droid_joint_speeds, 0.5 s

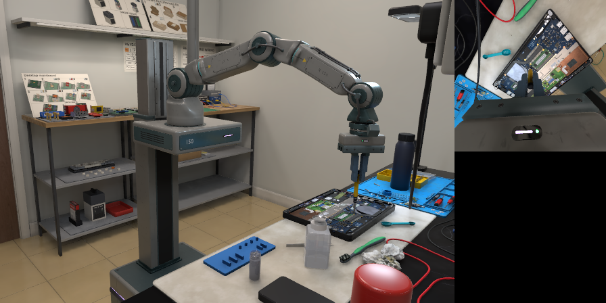R joints -9 66 -10 51 10 62 -136, 752 64 130, 2 1 -100, -69 -72 -2, 10. Torso joints 559. Base. Camera 1150 -848 409, -69 69 -23, 70 71 2

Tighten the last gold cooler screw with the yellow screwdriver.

[-0.15, 0.02, -0.34, 0.05, 0.35, 0.01, 1.84, 1.00, 0.001, 0.000, 0.000, 0.000]
